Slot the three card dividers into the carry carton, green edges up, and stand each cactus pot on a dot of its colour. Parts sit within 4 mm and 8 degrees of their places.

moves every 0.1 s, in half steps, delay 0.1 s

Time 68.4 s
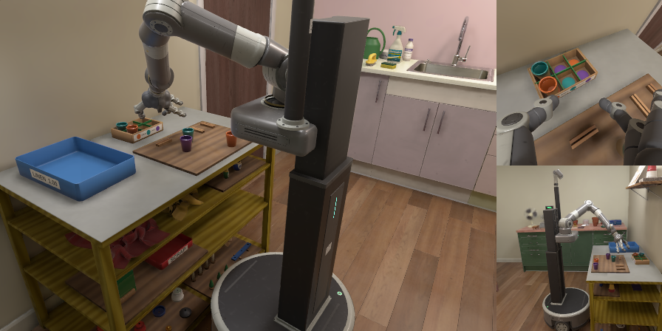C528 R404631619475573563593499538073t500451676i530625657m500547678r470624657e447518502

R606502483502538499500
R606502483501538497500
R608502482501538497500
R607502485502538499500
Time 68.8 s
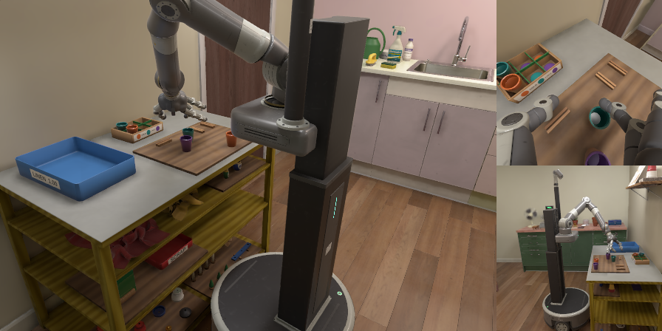C528 R428631615494572569599499510073t500451676i530625657m500547678r470624657e453508503

R606502483502538499500
R606502483499538498500
R607502485499540498500
R607502485501540497500e509480520
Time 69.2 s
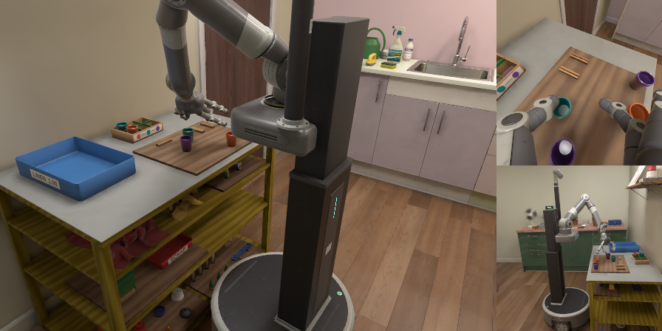C528 R452631612513572568598500482073t500451676i530625657m500547678r470624657e456501507

R606504483501538497500e504488518
R604504483501536497500e501490523
R594508489501532497500e497496522
R577512491499526498500e491504518
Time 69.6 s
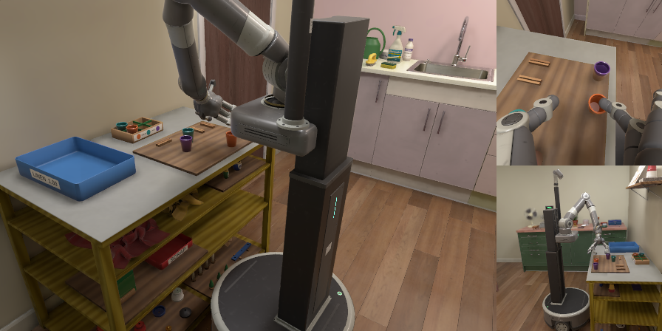C528 R475632608531571563590499456073t500451676i530625657m500547678r470624657e457500510

R552514491499516498500e488512508
R528514495500508500500e487516500
R515510499e490512501
R504504501e497504503
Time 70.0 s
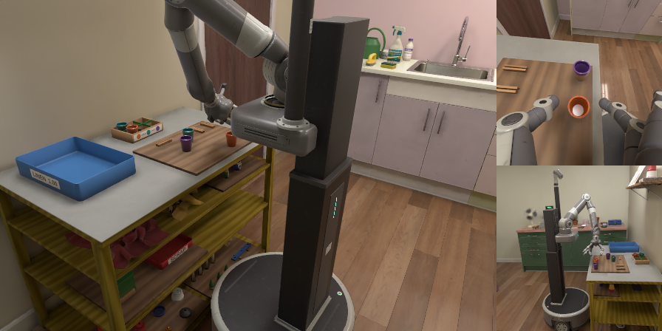C528 R483634607536571561586499449073t500451676i530625657m500547678r470624657e454503510

Re501500504
hold
R500502500t500504500m500496500
R501512502t500512500m500488500
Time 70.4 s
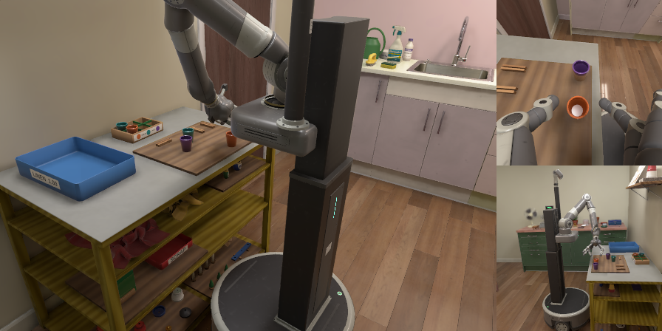C528 R483635607536571560586499449072t500452676i530625657m500546678r470624657e454503511

R501526502t500512500m500488500
R501538502t500512500m500488500
R503544501t500502499i500499500m500496499
R502536499t500506499i500496503m500492498r500497503
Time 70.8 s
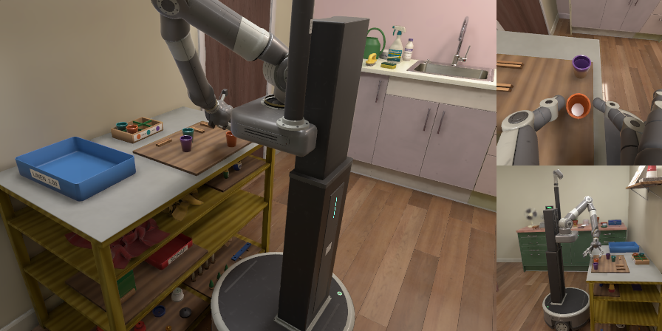C528 R483643607537571561586499449047t500464676i530624657m500533678r470624657e448512510

R500524500t500501500i500501499m500499500r500500499
R500512500t500504499i500500501m500494499r500499501
Rt500508499i500495504m500489498r500495504
Rt500510498i500493506m500486497r500492506
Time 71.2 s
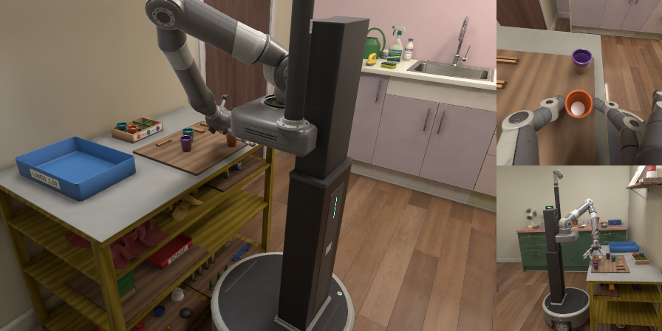C528 R483646607536571561586499449046t500464675i530622659m500532678r470623659e446516509

Ri500492506r500492506
R500498500t500508498i500492506m500488497r500492506
R500482500t500507499i500492506m500490498r500492505
R500462500t500506499i500492505m500491498r500492505
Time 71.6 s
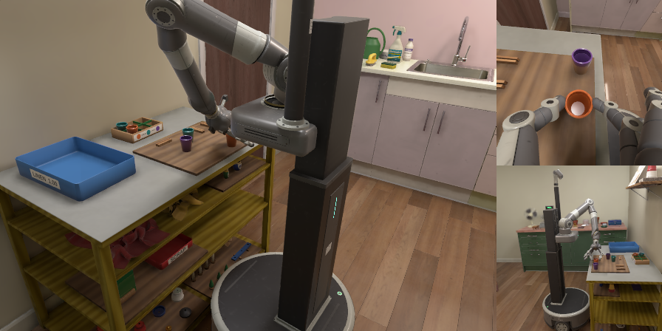C528 R483644607536571560586499449045t500464676i530612667m500532678r470612667e447514510

R498438501500498500500t500505499i500492505m500492498r500492505
R491420505500494500500i500492505r500492505
R468426517500484500500t500504499i500492504m500493498r500492504
R440444529502472499500i500495503r500495502
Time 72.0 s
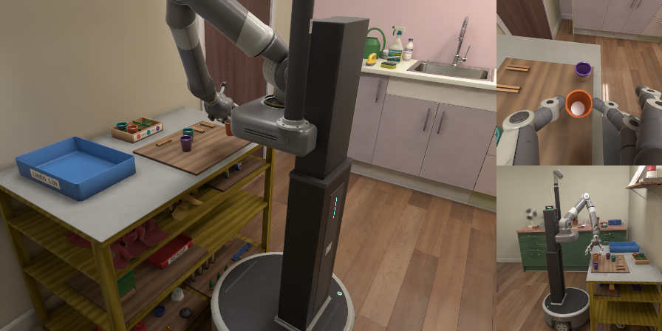C528 R480629609532572562589499455045t500464676i530603673m500533678r470602673e459497511

R420468538502468499500i500498501r500499500
R410490541502468499500i500501499m500493499r500502499e484522484
R409500544502466499500i500502499r500503499
R409500544502466499500
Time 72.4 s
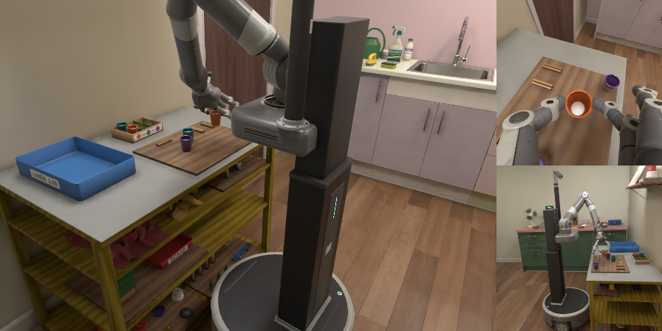C528 R460625618516571569598498479046t500464676i530601673m500533678r470602673e458499509

R411500543501466502500i500503499r500502499
R411500543501466502500r500502499
R409500542500466500500i500501499
R409500542500466500500
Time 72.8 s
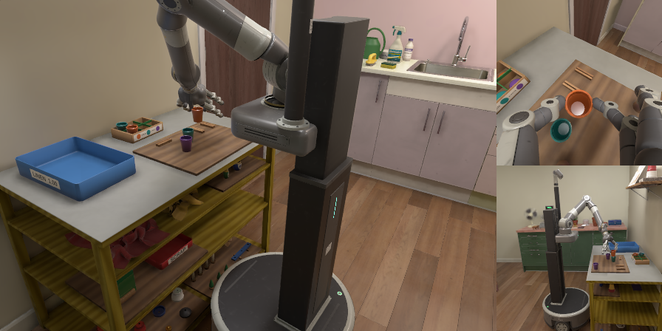C528 R440625628498571570600498504046t500464676i530604672m500533678r470604672e451509507

R410500546501464502500e454590478
R409500544501464502500e459584491
R407498544501466502500e464572506
R409500544501466502500e468560524
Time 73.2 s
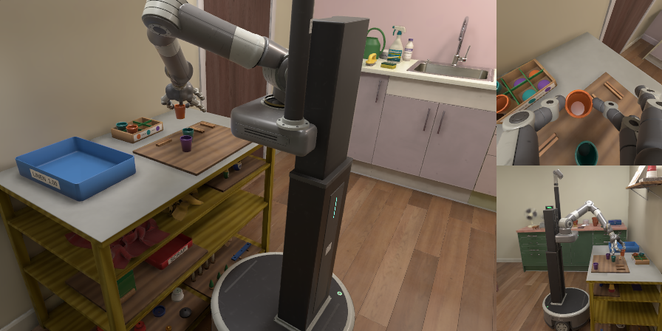C528 R419625637480571568595498530046t500464676i530604671m500533678r470604672e443524507

R410500546501464502500e471550539
R410500546501466502500e476542546
R410502546501466502500e479536556
R410500546499466503500e482530565
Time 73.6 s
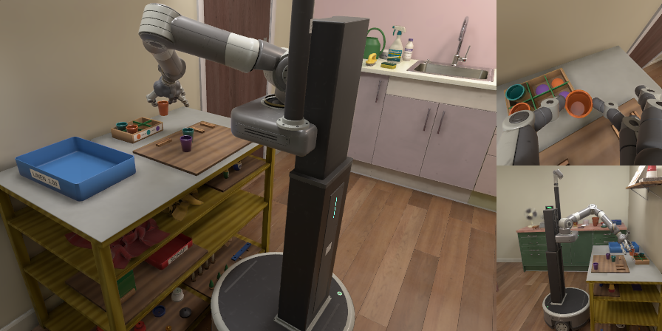C528 R399625647463571560584498554046t500464676i530604671m500533678r470604672e437533518

R410502546499466503500
R414508544501466502500
R424514539501472502500
R439518531499478503500
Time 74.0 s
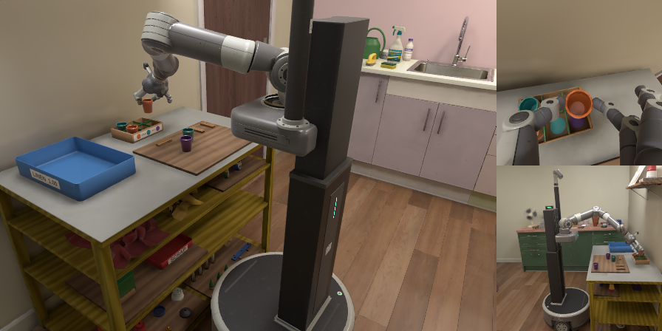C528 R379627657450571550569498572046t500464676i530604671m500533678r470604672e435539534

R460520520499488503500
R480522509500494500500
R492516501
R498504501501500502500
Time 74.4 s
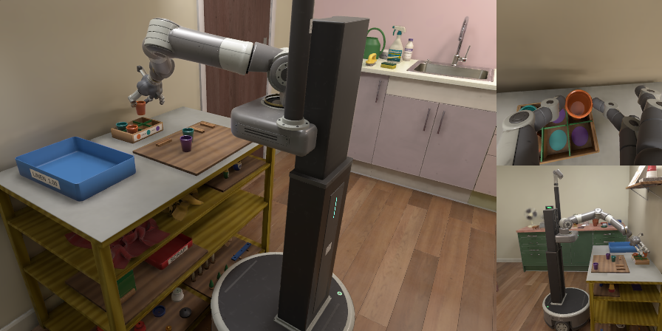C528 R373631659447571546564498577046t500464676i530604671m500533678r470604672e434543540

R503500501
hold
R500502500
R500516500t500503499i500501499m500494498r500501499
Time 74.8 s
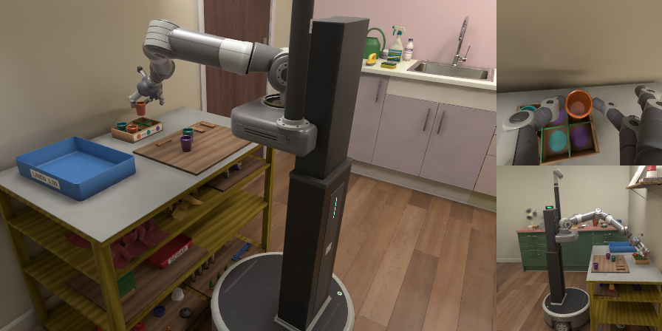C528 R373631659447571546565499576046t500464676i530604671m500533678r470604672e434543540

R500532500i500502499r500502499
R500546500t500503500
R498552501i500502499e495540504
R500550500e495542504
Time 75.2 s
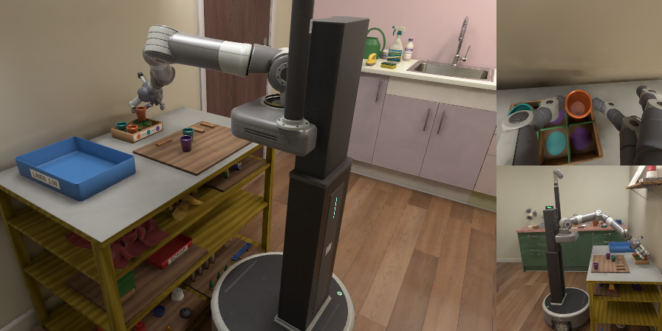C528 R373640660447571546565499576046t500463676i530606670m500532678r470606670e433550541

R499540498e497530503
R501528497e498522501
R502518499t500504499m500495499r500501499
R500508500
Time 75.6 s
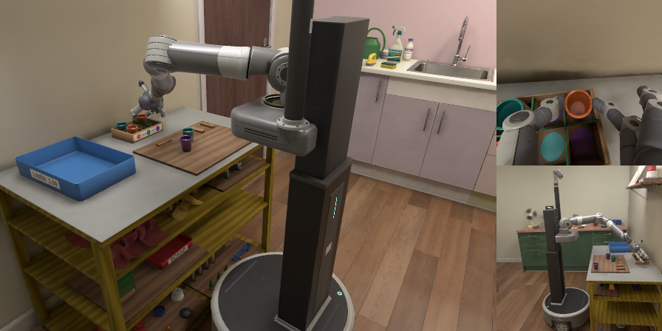C528 R373647659447571546565499576046t500463676i530607670m500532678r470606670e433555541

hold
hold
hold
Rt500502500m500497500
R500498500500498500500t500499500m500499500
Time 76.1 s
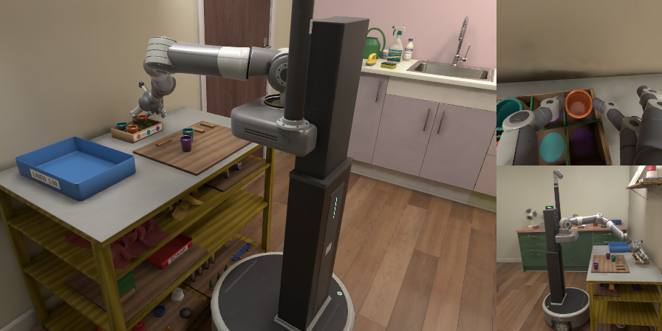C528 R373648659447571546565499576046t500464676i530607670m500533678r470607670e433555541

Rt500498500m500501500
R500498500500502500500t500497500m500503500
R500494500t500496500m500504500
R500490500t500493500i500505497m500508500r500505497
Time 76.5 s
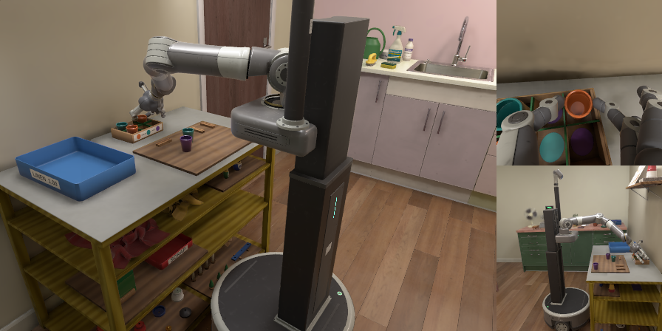C528 R373647659447571547565499576052t500461676i530607670m500536678r470607670e433555541

R502478499t500490500i500511493m500511500r500511493
R502462499i500513491r500512492
R509440490497500499500i500511491m500506500r500511492
R520430478496498495500i500507494r500507494
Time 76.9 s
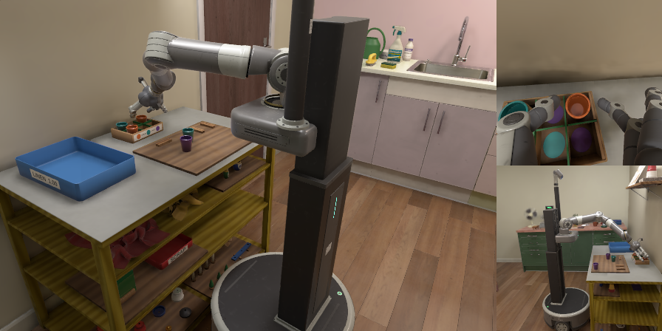C528 R374638659447571546565499576071t500452676i530619661m500546678r470620661e433548540

R542448456493498492500i500505496e509438463
R562472439490498489500e510444454
R569488430489496487500i500501499r500502498
R570498427489496485500
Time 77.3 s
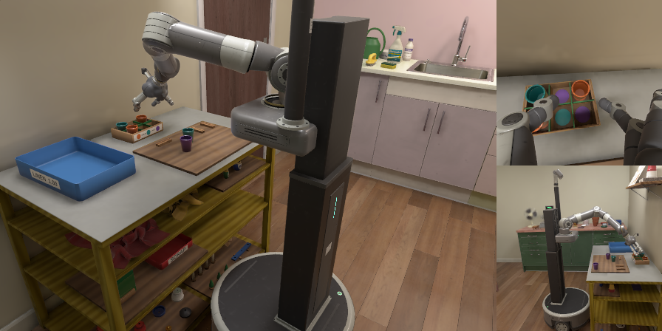C528 R386630646451577541563499578072t500451676i530625657m500547678r470624658e436534530

R570502427489496485500
R570500427489496485500i500503497e517458458
R570500427489496485500e520458459
R570500427489496485500e523456463
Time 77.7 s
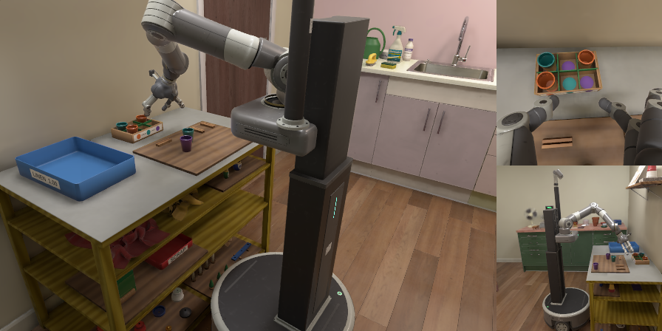C528 R402631630459585533561499579072t500451676i530621660m500547678r470625657e440524521

R570500427489498485500
R570502427489498485500
R572502427489496485500
R570500427489496485500i500504496
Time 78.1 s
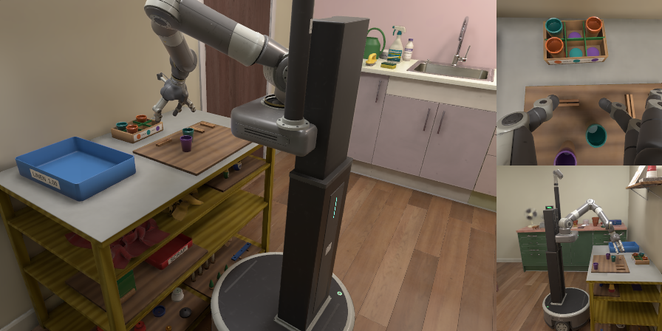C528 R418631613467591526559499581072t500451676i530622660m500547678r470625657e446514512

R571500429490496484500e528468463
R567504431490496484500e526474464
R559508438492498488500i500503497e524480471
R549510452492498490500e518486477
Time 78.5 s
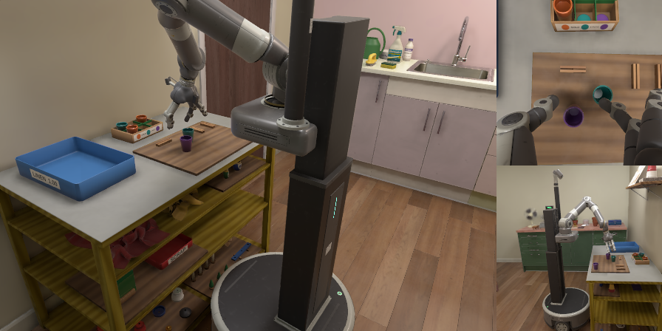C528 R433631598475595519557498582072t500451676i530621660m500547678r470625657e452508504

R535514467
R519514481
R508510493i500503497
R504504499499500498500
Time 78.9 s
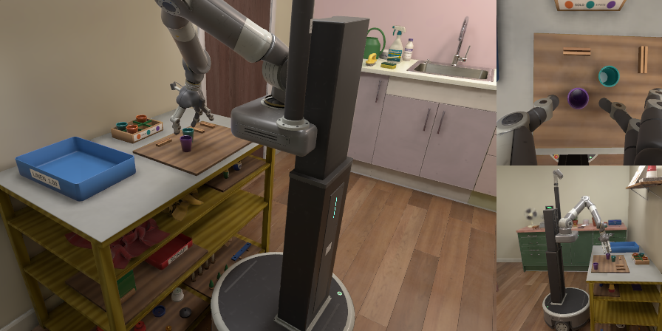C528 R438634593478596517556498583072t500451676i530621661m500547678r470625657e453508502

R500500500
Ri500503497
R500502500t500504500i500505496m500496500
R500514500t500512500m500488500
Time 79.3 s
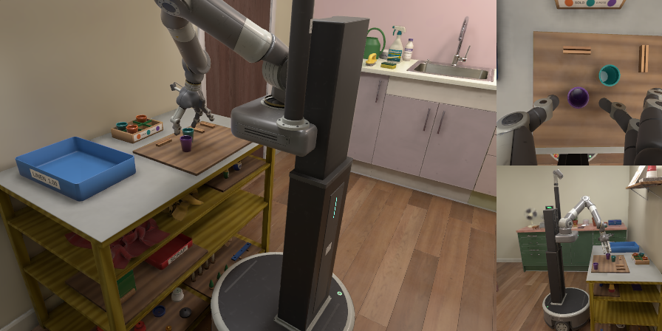C528 R438634593478596517557498582072t500452676i530620661m500546678r470625657e453508502

R500526500t500512500m500488500
R500538500t500512500m500488500
R501544502t500503499i500502498m500496499r500499501
R501536502t500506499i500499501m500491498r500495505
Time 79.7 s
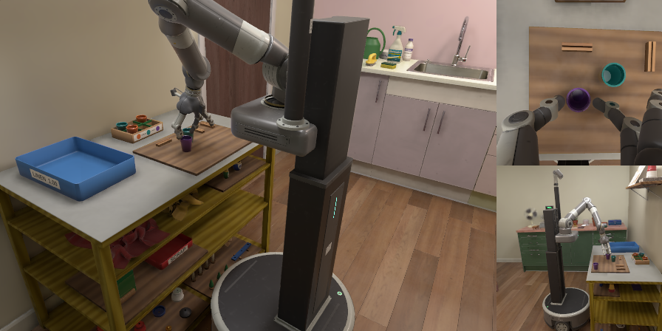C528 R438642593478596517557498582046t500464676i530623659m500533678r470625657e449514504

R500522500t500501500i500502498m500498500r500500501
R502512499t500505499i500501499m500494499r500498501
Rt500507499i500498502m500491498r500497503
R500502500t500508498i500495504m500489497r500494505
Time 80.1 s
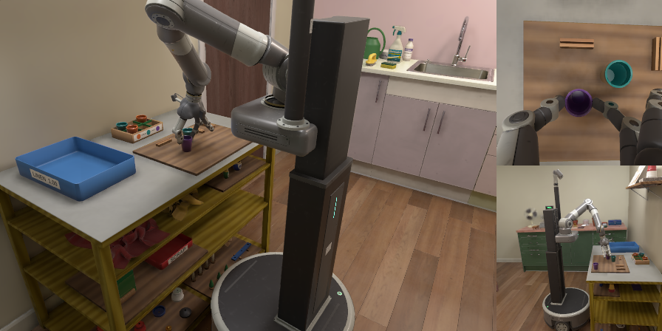C528 R438645593478596517557498582045t500464676i530621661m500532678r470620661e447516505

Rt500508498i500493505m500489497r500494504
R500498500t500509498i500493506m500488497r500493505
R500482500t500507499i500492506m500490498r500492506
R500460500t500506499i500492505m500491498r500492505
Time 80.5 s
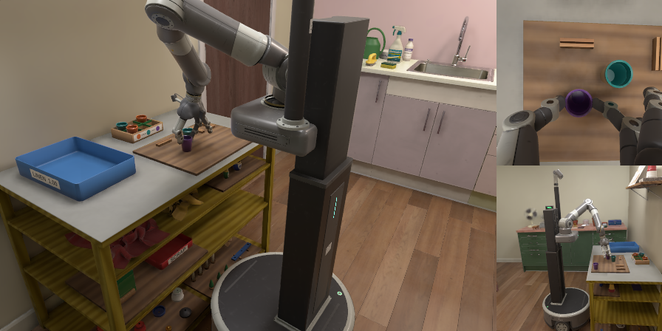C528 R438644593478596517556498583044t500464676i530613667m500532678r470612667e448515505

R497434503500502500500i500493504m500492498r500492505e534452488
R490418508500504500500t500505499r500497502e541448484
R466426524500512500500i500495503m500493499r500496502e524474490
R439446544500518500500i500495502r500498501e496508499
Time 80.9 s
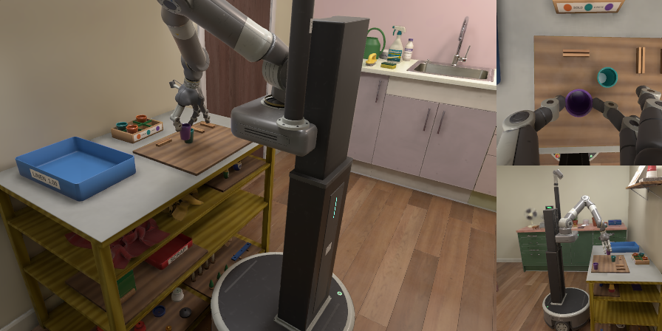C528 R434628595479596518560498580045t500464676i530605671m500532678r470605672e455506502

R422474556499522498500t500504499i500497502r500500499e470536510
R418492562500522500500i500499500r500500499e455554524
R416500563501522502500i500501499m500493498r500499500
R416500563501522502500
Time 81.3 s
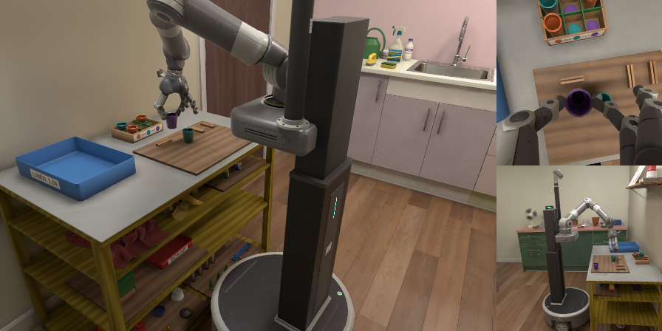C528 R416624609483596521573498568045t500464676i530601673m500533678r470603672e447516506

R416500563501522502500i500502499r500501500
R416500563501522502500i500502499m500494499
R415500561501522502500i500502499e466566548
R415498561501520502500e470566555
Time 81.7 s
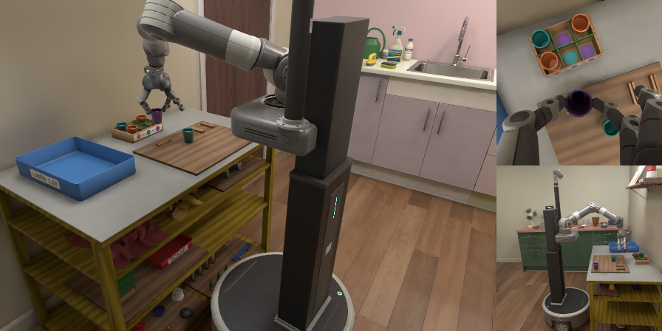C528 R397625623487596523584498554045t500464676i530603672m500533678r470604672e438530517

R415498561501520502500
R416500563501522502500
R419502561503520503500
R424504556501518504500
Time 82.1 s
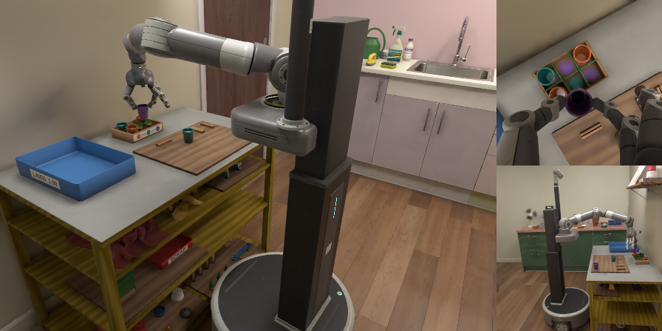C528 R379625636492596526592497540045t500464676i530604672m500533678r470604672e434544534

R432506549501516504500
R440514546501514502500
R456520532501508502500
R477520519501504504500
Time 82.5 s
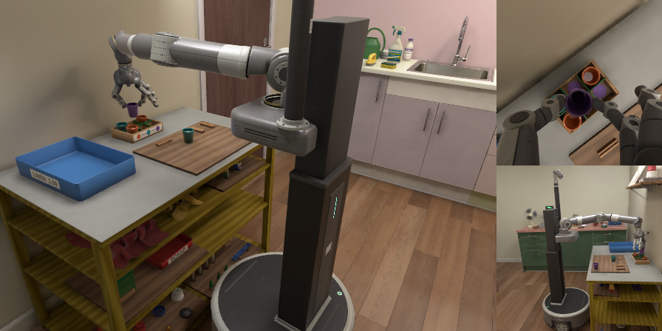C528 R366628646495596526596497529045t500464676i530604671m500533678r470604672e435554554

R489512506
hold
hold
hold
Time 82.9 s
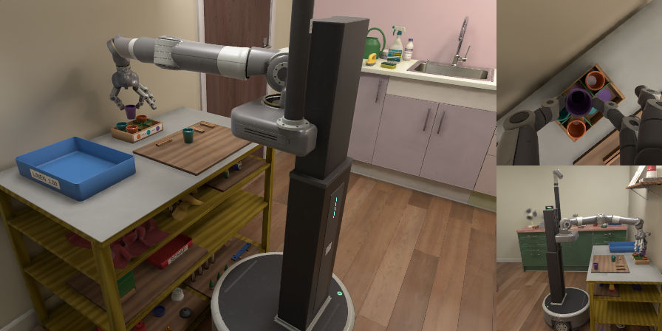C528 R365630647494596527596498529045t500464676i530604671m500533678r470604672e435556555

R500516500
R498534501i500501499r500501499
R498548501e499532503
R500550500t500503500i500502499r500502499
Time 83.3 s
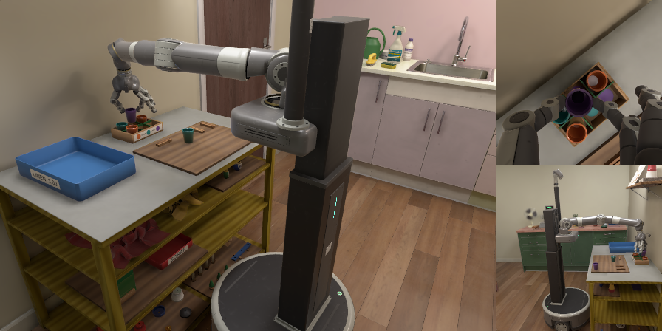C528 R365637647494596527596498529045t500464676i530604671m500533678r470605671e435560556

R502548499r500502499
R500540500
R500528500t500504499i500501500
R500516500
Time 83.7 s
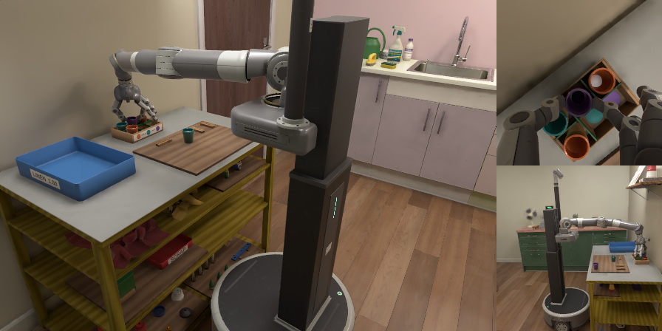C528 R365646647494596527596498529046t500464676i530607670m500532678r470606670e436564557

R502508499
hold
R499500498
hold
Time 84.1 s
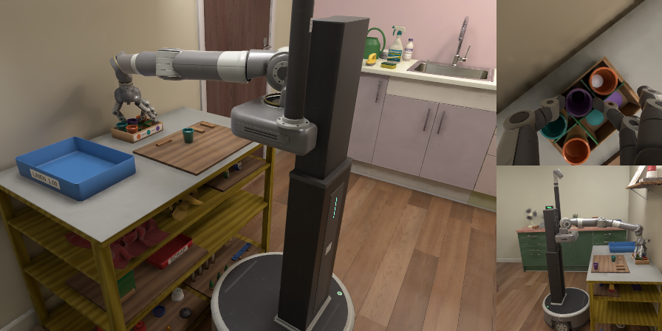C528 R365647647494596527596498529045t500464676i530607670m500532678r470606670e436565556

hold
R500500500500498500500t500502500m500497499
Rt500501500m500499500
R500498500t500499500m500501500
